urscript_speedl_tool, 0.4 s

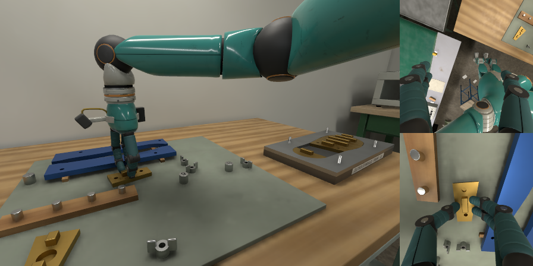R -161 194 395, 0 100 1, -60 -1 80, 19, tips 0 -21 146, 12 13 146, -12 17 147. L -387 -247 -177, 0 100 0, 70 0 72, 126, tips 0 75 145, 12 -74 147, -12 -74 147. Base. Head -46 16. Camera 1069, 0 28 96, 100 0 0

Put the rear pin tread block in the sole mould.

speedl(in_tool([0.000, 0.000, 0.006, 0.00, 0.00, 0.00]), a=5) # right
rq_move(252) # right
set_thumb([0.000, 0.048, -0.022]) # right
set_index([0.000, -0.037, -0.017]) # right
set_middle([0.000, -0.038, -0.015]) # right
speedl(in_tool([0.000, 0.000, 0.000, 0.00, 0.00, 0.00]), a=5) # left
rq_move(0) # left
set_thumb([0.000, 0.000, 0.000]) # left
set_index([0.000, 0.000, 0.000]) # left
set_middle([0.000, 0.000, 0.000]) # left
set_base([0.000, 0.000, 0.000])
set_head([0.00, 0.00])
